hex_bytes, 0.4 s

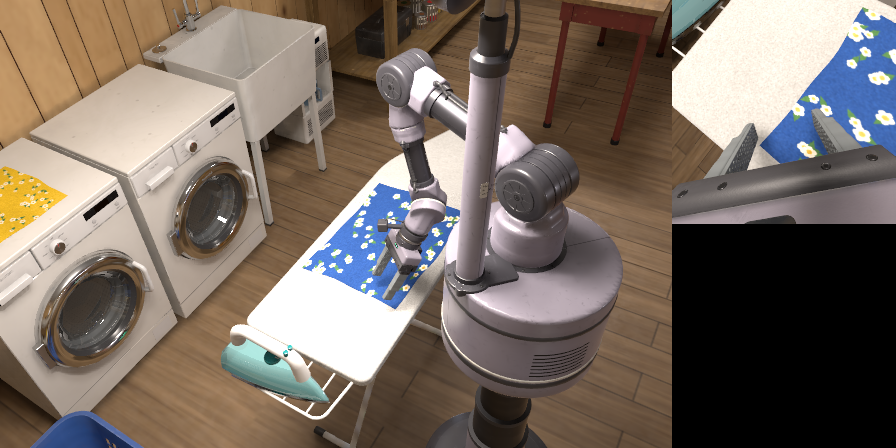R 21 1201 1043, -44 89 -12, -26 0 96, 75. Camera 2137, -6 68 73, 100 8 0

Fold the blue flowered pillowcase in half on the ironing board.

76A8307E77C07A28B0515
